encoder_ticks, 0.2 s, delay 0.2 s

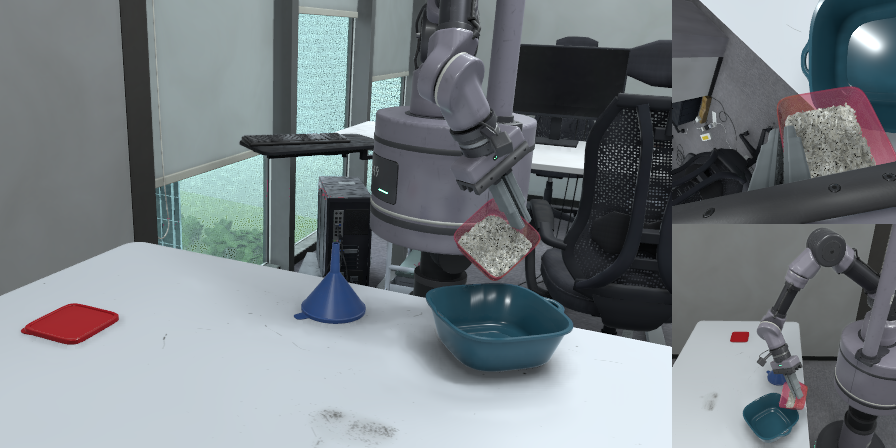R joints -64 46 107 22 61 98, 77 395 934, -56 -4 -83, 81 15 -56, 4. Torso joints 203. Camera 645 1230 1213, -29 -91 -30, -96 29 4
1315,2576,3262,2293,2745,3163,4,203

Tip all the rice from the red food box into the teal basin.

1328,2649,3137,2245,2900,3262,0,203
